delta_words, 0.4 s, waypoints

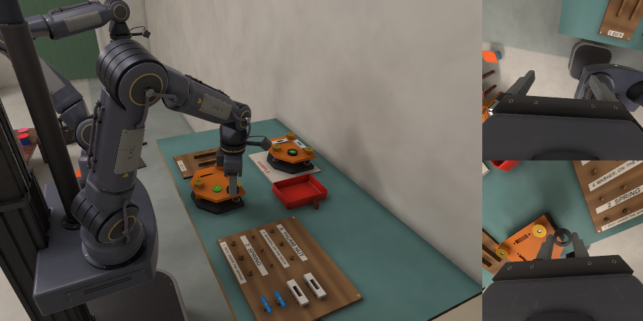R -12 563 739, 0 100 0, 2 0 -100, 37. L -398 387 1140, 0 100 0, 49 0 -87, 110. Base. Camera 663, 1 54 84, 100 -2 0

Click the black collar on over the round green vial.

R left 48 down 10 away 48 ccw 1 close 10 L right 0 B500500500
